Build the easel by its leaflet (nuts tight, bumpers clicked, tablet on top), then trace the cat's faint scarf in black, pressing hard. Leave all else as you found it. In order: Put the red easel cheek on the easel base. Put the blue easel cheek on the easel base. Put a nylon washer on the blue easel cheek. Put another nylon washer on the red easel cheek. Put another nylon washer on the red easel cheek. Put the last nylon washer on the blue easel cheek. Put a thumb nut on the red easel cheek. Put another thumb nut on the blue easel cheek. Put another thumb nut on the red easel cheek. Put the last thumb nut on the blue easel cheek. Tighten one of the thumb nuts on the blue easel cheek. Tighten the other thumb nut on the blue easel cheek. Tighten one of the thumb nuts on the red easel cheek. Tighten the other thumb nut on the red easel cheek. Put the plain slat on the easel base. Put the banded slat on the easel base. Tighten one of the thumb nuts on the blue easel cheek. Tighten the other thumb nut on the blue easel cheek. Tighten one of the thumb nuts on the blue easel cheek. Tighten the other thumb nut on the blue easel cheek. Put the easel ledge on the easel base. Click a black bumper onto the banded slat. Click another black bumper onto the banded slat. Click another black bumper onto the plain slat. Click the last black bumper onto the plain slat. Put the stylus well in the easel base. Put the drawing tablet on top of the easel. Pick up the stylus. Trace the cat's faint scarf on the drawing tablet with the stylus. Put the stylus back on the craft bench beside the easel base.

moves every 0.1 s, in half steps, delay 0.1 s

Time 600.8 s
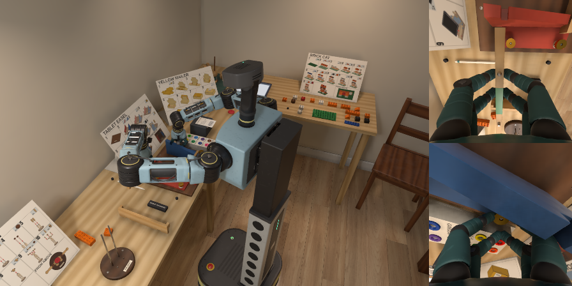C539 R454791603498597526400500492020t519483630i519519630m481506629r481495629e527716606 L419764523497600502594504466005t519509630i519488631m481488630r481509630e431695447

R502498504500506500500t500496500i500504500m500508501r500492501 Li498541468m498540469r498461467
R502498502502506500500t500492500i500508500m500517501r500482501 Li498541468m498540469r498461468
R502498500500506500500t500491500i500510500m500515501r500483501 Li498541468m498540469r498461468
R502498498500506500500t500495500i500505500m500512501 Li498541468m498540469r498461467
R504498498500506502500t500501501i500498501m500505501r500494501 Li498541468m498540469r498461467
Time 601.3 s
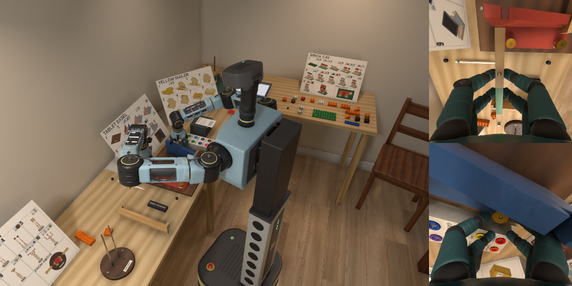C539 R454791603499597526400500496039t519473631i519529630m481523630r481477630e526716606 L419764523497600502594504466005t519509630i519488631m481488630r481509630e431695447

R504500498500518502500 Li498541468m498540469r498461468
R508500499500538500500 Li498541468m498540469r498461468
R508500499500554500500i500498500r500501500 Li498541468m498540469r498461467
R510498499500564500500 Li498541468m498540469r498461467
R510498497500564500500 Li498541468m498540469r498461467
